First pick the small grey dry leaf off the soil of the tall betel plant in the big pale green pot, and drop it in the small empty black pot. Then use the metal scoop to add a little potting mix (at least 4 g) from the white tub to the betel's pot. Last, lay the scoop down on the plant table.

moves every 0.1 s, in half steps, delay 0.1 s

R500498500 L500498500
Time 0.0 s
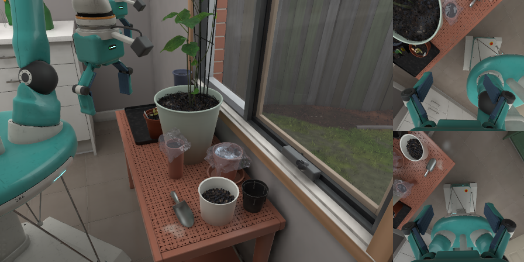C529 R459554374500600500458500409096e389508364 L441549474500600500458500409096e372495493

R493498492500502500500 L502504505500496500500
R484498482500506500500 L509514513499488497500
R471496463500510500500 L519528522499476497500
R458496443500514500500 L529544533499464497478
R451498434500516500500 L537558543500454496500
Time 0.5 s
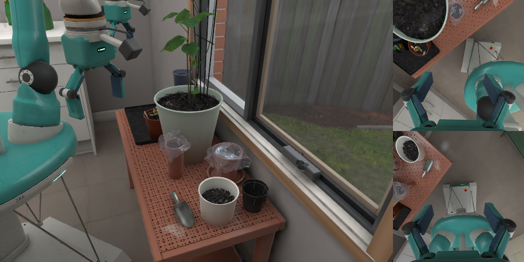C529 R455554368500600500453500412096e385506361 L444554478501600499470500405096e372494492

R451498434500518500500 L543564550501448494460
R459496446500514500500 L546570554501444492460
R471496463500510500500 L547572556501444492460
R483498479499506502500 L547572556501444492500
L547570556503444493479
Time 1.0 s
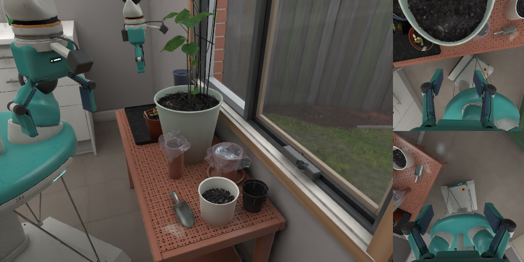C529 R444554354501600500442501419096e373500352 L456573491506600501519500402054e382493488

L548570555505444494500
L548570555506442492493
L545568551505448494500
L544562544502458495497
L541548532502472495500
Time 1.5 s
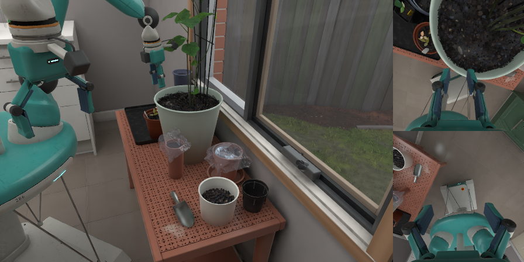C529 R444554353500600500442500419096e372500351 L468592506509599508563500423033e400497491

L533534515503486497500
L522518505
hold
L502498501
hold
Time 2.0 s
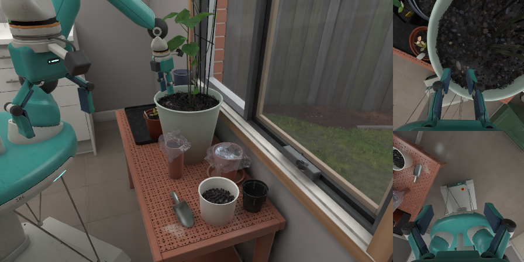C529 R444554353500600500442500419096e373500351 L474599509509599510571500429033e410501493

L500498500
hold
R498496499
R498494499 L499496502
hold
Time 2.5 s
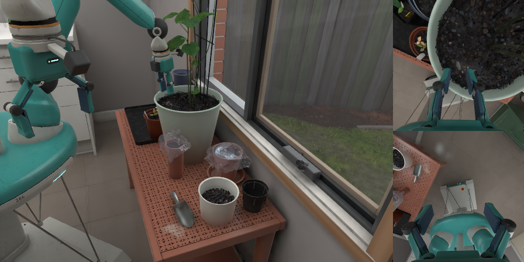C529 R444554353500600500442500419096e373500351 L475599509510599510571500429033e410501493

hold
hold
L500508500
L502520501
L503526503
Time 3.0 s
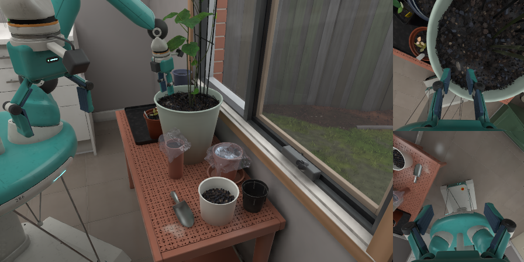C529 R444553353500600500442500419096e373500351 L475600509510599510571500429033e410501493

L505528504500500500497
L504528502500500500497
L503528503
L503524503
L503520503
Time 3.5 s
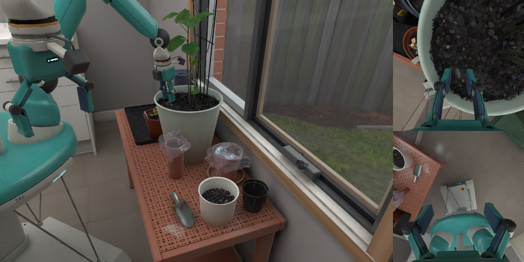C529 R444554353500600500442500419096e373500351 L476608510509599510571500429030e415505495

L502512501
hold
R499498502 L500500500500500500471
hold
hold
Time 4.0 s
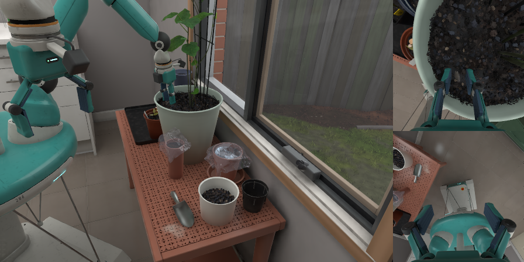C529 R444554353500600500442500419096e372500351 L476610510510599510571500429030e417506495

hold
hold
hold
L497500501
hold
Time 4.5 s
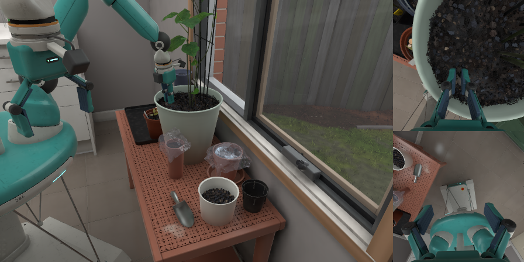C529 R444554353500600500442500419096e372500351 L476610510510599510571500429010e417506495

hold
hold
hold
hold
hold
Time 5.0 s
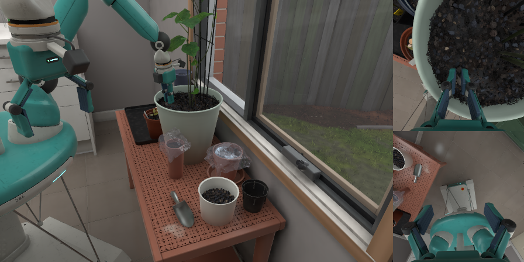C529 R444554353500600500442500419096e372500351 L476610510510599510571500429010e417506495

hold
hold
hold
L498484499
L495464498
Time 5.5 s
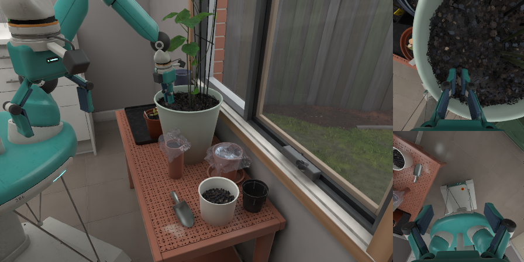C529 R444554353500600500442500419096e372500351 L476610510509599510571500429010e417506495

L487442494
L477432487
L461442474501504498500
L453460459502506496500
L481482436505510494500
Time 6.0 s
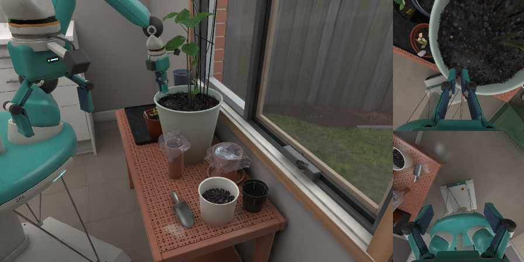C529 R444554353500600500442500419096e373500351 L470596506511599511569500428010e406499492

L519498414509516491500
L543506405509520489500
L551506407508522486500
L557500409507520485500
L559494413507520485500
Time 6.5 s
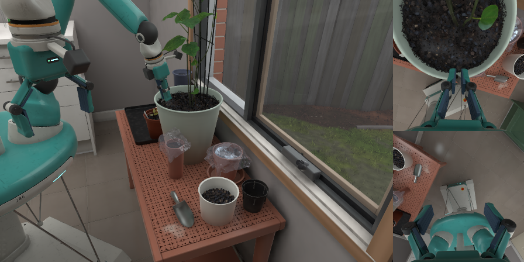C529 R444554353500600500442500419096e372500351 L477596483523596516557500418010e406498487

L567492416507520485500
L570492420507520485500
L572492423506518487500
L576496425506518487500
L577502427505520485500
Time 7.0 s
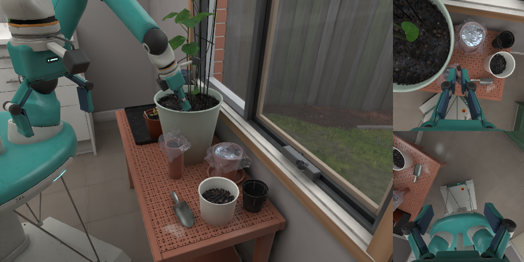C529 R444554353500600500442500419096e372500351 L496595460537591517542500409010e419501479

L578508430505520485500
L580518435502518486500
L580532440502516486500
L578546445502516486500
L573554450503514488500
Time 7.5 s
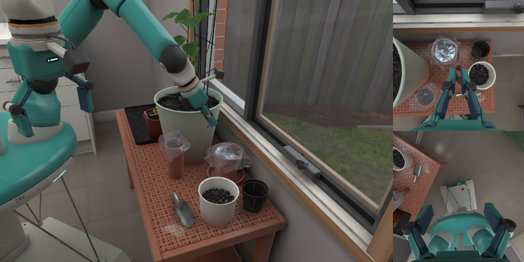C529 R444554353500600500442500419096e372500351 L517601442550585514526500404010e435511467

L570562457501512487500
L566570462500512489500
L564574465500512489500
L564574465500512489500
L561570468502510490500
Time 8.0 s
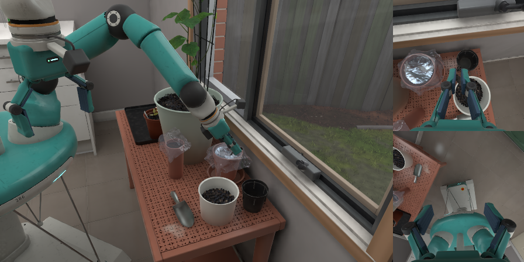C529 R444554353500600500442500419096e372500351 L536619430559580509515500401010e450529457

L554562472501510492500
L541548481501508494500
L526530490500504496500
L512512497
hold
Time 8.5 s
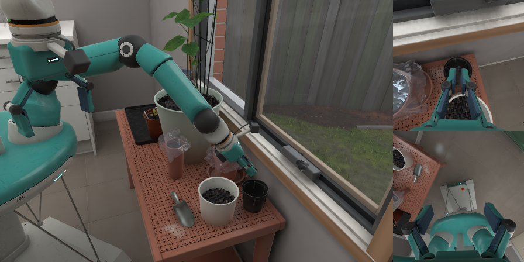C529 R444554353500600500442500419096e372500351 L547633424564577506509500400010e457547450

L501498503
hold
hold
hold
L504512502
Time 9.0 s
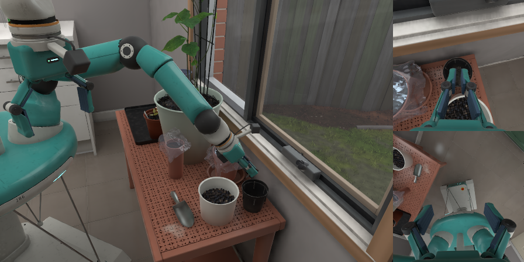C529 R444554353500600500442500419096e372500351 L547633424564577506509500400010e458548450

L510530502
L516548503
L519554502
L517546501
L513532501499502497519
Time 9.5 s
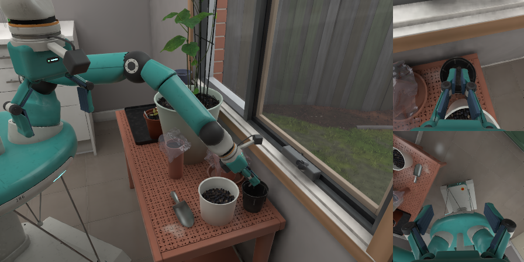C529 R444554353500600500442500419096e372500351 L551644425563577506509500400010e460558448

L505516502
L501502503500500500500
L500496500
hold
hold
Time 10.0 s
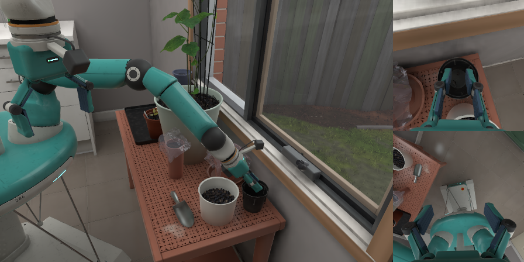C529 R444554353500600500442500419096e372500351 L552648425564577505508500400029e460564448

hold
hold
hold
hold
hold
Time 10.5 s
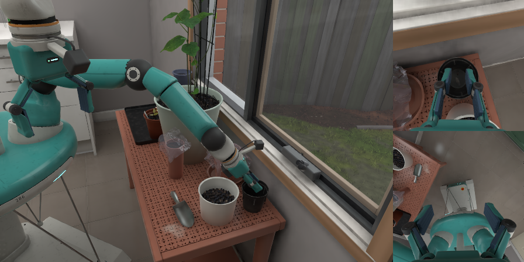C529 R444554353500600500442500419096e372500351 L552648425564577505508500400029e460564448

hold
L494480499
L489462500
L478440499500502500500
L465434500503508503500
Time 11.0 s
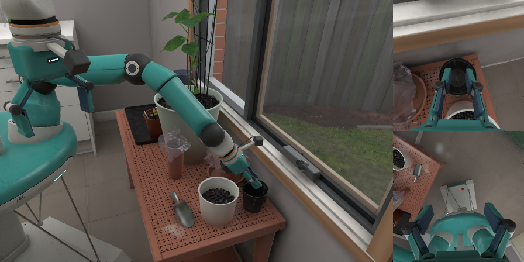C529 R444554353500600500442500419096e372500351 L551643425564577505508500400029e460560448

L443450500506522511500
L421478504507536519505
L412494506509544524500
L410498505511546525512
L408496504513548524500
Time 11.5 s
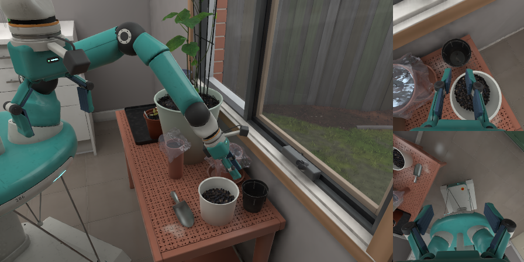C529 R444554353500600500442500419096e373500351 L533635425553585494480505402031e455540456

L408492504516548523508
L407496506518548519500
L408506504520548518500
L408518504520548518500
L408528504521548516500
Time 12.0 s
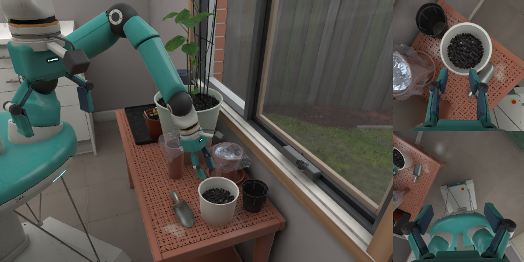C529 R444554353500600500442500419096e373500351 L509635426533594490439513422043e450529461

L411542508523546513500
L418550507522544510500
L437560504518534508500
L458564501513522506500
L478554499505510502500
